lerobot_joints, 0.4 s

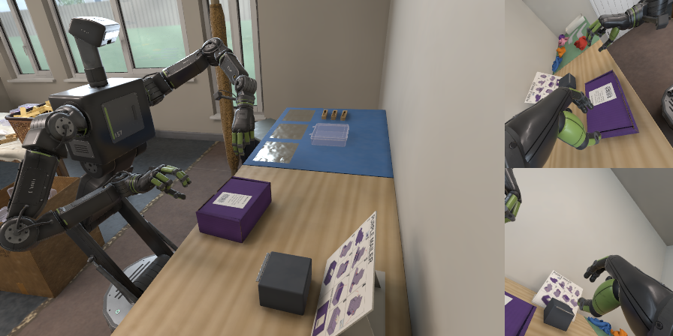R joints 10 48 -52 136 -63 -65 86, 446 -173 204, 91 -1 -41, 41 -1 91, 39, tips 15 20 124, 24 74 125, 7 74 125, -10 40 66, -21 40 59. L joints 122 37 -131 94 -36 41 131, 499 112 216, 0 0 -100, -25 97 0, 46, tips 15 -16 125, 24 -77 126, 6 -77 126, -10 -41 66, -22 -39 59. Torso joints 419. Base. Camera 971 -785 658, -39 80 -46, 91 40 -8
{"right_j1.pos": 10.4, "right_j2.pos": 48.1, "right_j3.pos": -51.8, "right_j4.pos": 136.2, "right_j5.pos": -63.3, "right_j6.pos": -65.4, "right_j7.pos": 86.4, "right_grip.pos": 41, "right_thumb_x.pos": 14.9, "right_thumb_y.pos": 19.7, "right_thumb_z.pos": 124.5, "right_index_x.pos": 23.9, "right_index_y.pos": 74.0, "right_index_z.pos": 125.5, "right_middle_x.pos": 6.6, "right_middle_y.pos": 74.1, "right_middle_z.pos": 124.9, "right_ring_x.pos": -10.2, "right_ring_y.pos": 40.1, "right_ring_z.pos": 66.0, "right_little_x.pos": -21.1, "right_little_y.pos": 39.5, "right_little_z.pos": 59.2, "left_j1.pos": 121.8, "left_j2.pos": 36.5, "left_j3.pos": -130.7, "left_j4.pos": 93.9, "left_j5.pos": -36.0, "left_j6.pos": 40.7, "left_j7.pos": 131.1, "left_grip.pos": 47, "left_thumb_x.pos": 15.2, "left_thumb_y.pos": -16.4, "left_thumb_z.pos": 124.7, "left_index_x.pos": 24.1, "left_index_y.pos": -76.7, "left_index_z.pos": 125.6, "left_middle_x.pos": 5.8, "left_middle_y.pos": -77.1, "left_middle_z.pos": 125.6, "left_ring_x.pos": -9.9, "left_ring_y.pos": -40.7, "left_ring_z.pos": 65.7, "left_little_x.pos": -21.6, "left_little_y.pos": -39.4, "left_little_z.pos": 59.0, "t1.pos": 419.1, "forward.pos": 0.0, "left.pos": 0.0, "turn_left.pos": 0.0}

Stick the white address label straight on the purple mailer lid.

{"done": true}
